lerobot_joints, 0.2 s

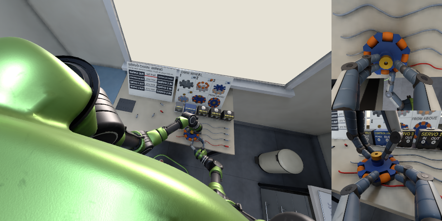R joints 4 -5 44 86 -73 -39, 403 -55 37, 77 56 -31, 60 -80 5, 33, tips 0 -25 146, 12 25 147, -12 25 146. L joints -24 2 75 38 -56 110, 435 -1 60, 0 0 -100, 21 -98 0, 29, tips 0 24 146, 12 -22 147, -12 -22 146. Torso joints 833. Base. Camera 83 32 1018, 38 23 -90, 52 -85 0
{"right_j1.pos": 4.5, "right_j2.pos": -4.7, "right_j3.pos": 44.1, "right_j4.pos": 85.6, "right_j5.pos": -73.1, "right_j6.pos": -39.4, "right_grip.pos": 26, "right_thumb_x.pos": 0.0, "right_thumb_y.pos": -25.4, "right_thumb_z.pos": 146.3, "right_index_x.pos": 11.5, "right_index_y.pos": 25.1, "right_index_z.pos": 147.1, "right_middle_x.pos": -11.5, "right_middle_y.pos": 24.9, "right_middle_z.pos": 146.2, "left_j1.pos": -24.2, "left_j2.pos": 1.7, "left_j3.pos": 74.6, "left_j4.pos": 38.1, "left_j5.pos": -56.2, "left_j6.pos": 110.4, "left_grip.pos": 23, "left_thumb_x.pos": 0.0, "left_thumb_y.pos": 23.6, "left_thumb_z.pos": 145.6, "left_index_x.pos": 11.5, "left_index_y.pos": -22.4, "left_index_z.pos": 146.6, "left_middle_x.pos": -11.5, "left_middle_y.pos": -22.0, "left_middle_z.pos": 146.4, "t1.pos": 832.6, "forward.pos": 0.0, "left.pos": 0.0, "turn_left.pos": 0.0}

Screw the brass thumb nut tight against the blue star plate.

{"right_j1.pos": 4.0, "right_j2.pos": -5.0, "right_j3.pos": 44.5, "right_j4.pos": 85.1, "right_j5.pos": -71.9, "right_j6.pos": -39.0, "right_grip.pos": 29, "right_thumb_x.pos": 0.0, "right_thumb_y.pos": -28.4, "right_thumb_z.pos": 146.3, "right_index_x.pos": 11.5, "right_index_y.pos": 25.0, "right_index_z.pos": 147.3, "right_middle_x.pos": -11.5, "right_middle_y.pos": 24.5, "right_middle_z.pos": 146.3, "left_j1.pos": -23.0, "left_j2.pos": 3.9, "left_j3.pos": 72.0, "left_j4.pos": 40.8, "left_j5.pos": -64.7, "left_j6.pos": 98.0, "left_grip.pos": 17, "left_thumb_x.pos": 0.0, "left_thumb_y.pos": 18.7, "left_thumb_z.pos": 145.6, "left_index_x.pos": 11.5, "left_index_y.pos": -17.4, "left_index_z.pos": 146.6, "left_middle_x.pos": -11.5, "left_middle_y.pos": -19.5, "left_middle_z.pos": 146.4, "t1.pos": 832.0, "forward.pos": 0.0, "left.pos": 0.0, "turn_left.pos": 0.0}
